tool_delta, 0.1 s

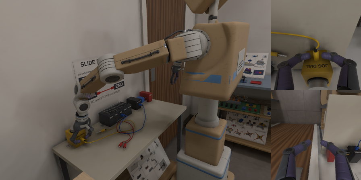R 288 388 1286, -16 98 13, -62 0 -79, 26, tips 0 -21 146, 0 21 146. L -313 517 740, -18 97 15, -63 0 -77, 26, tips 0 22 130, 0 -21 130. Base. Camera 550, -2 32 95, 100 6 0

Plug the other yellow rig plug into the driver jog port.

R500500500t500500500i500500500 L500500487500500500501t500500500 B500500500
